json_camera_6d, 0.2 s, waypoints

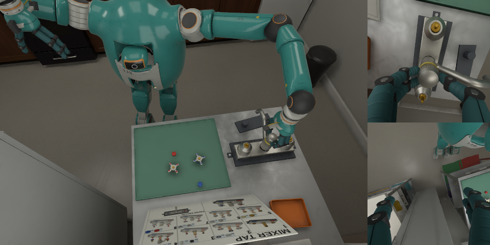R -478 -246 715, 1 50 86, 99 10 -8, 126, tips 0 -75 146, 12 74 147, -12 74 147. L 349 58 818, 1 50 87, -26 -84 48, 32, tips 0 25 145, 12 -24 146, -12 -22 146. Base. Camera 877, -1 -50 -86
{"right": {"position": [-0.478, -0.246, 0.715], "rotation": [0.127, -0.858, 0.497, 0.992, 0.103, -0.076], "gripper": 0.126, "thumb": [0.000, -0.075, 0.146], "index": [0.012, 0.074, 0.147], "middle": [-0.012, 0.074, 0.147]}, "left": {"position": [0.349, 0.058, 0.818], "rotation": [-0.965, 0.230, -0.122, -0.260, -0.835, 0.484], "gripper": 0.032, "thumb": [0.000, 0.025, 0.145], "index": [0.012, -0.024, 0.146], "middle": [-0.012, -0.022, 0.146]}, "base": [0.000, 0.000, 0.000]}

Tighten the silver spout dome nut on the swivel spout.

{"right": {"position": [-0.479, -0.245, 0.715], "rotation": [0.128, -0.858, 0.497, 0.992, 0.104, -0.076], "gripper": 0.126, "thumb": [0.000, -0.075, 0.146], "index": [0.012, 0.074, 0.147], "middle": [-0.012, 0.074, 0.147]}, "left": {"position": [0.349, 0.060, 0.817], "rotation": [-0.936, 0.309, -0.168, -0.352, -0.809, 0.470], "gripper": 0.035, "thumb": [0.000, 0.027, 0.145], "index": [0.012, -0.027, 0.146], "middle": [-0.012, -0.025, 0.146]}, "base": [0.000, 0.000, 0.001]}
